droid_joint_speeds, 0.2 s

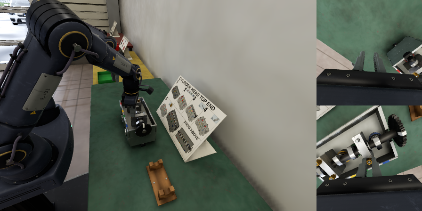R joints -17 42 6 95 -28 55 -109, 471 -58 168, 0 0 -100, -50 -87 0, 12. L joints 26 28 29 96 -37 64 -132, 472 280 207, 0 0 -100, 49 -87 0, 23. Torso joints 578. Base. Camera 297 -611 629, 41 71 -58, 88 -46 5

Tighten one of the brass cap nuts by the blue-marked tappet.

[-0.31, -0.01, -0.43, -0.01, 0.33, -0.09, 1.71, 1.00, 0.00, 0.00, 0.00, 0.00, 0.00, 0.00, 0.00, 0.79, 0.000, 0.000, 0.000, 0.00]
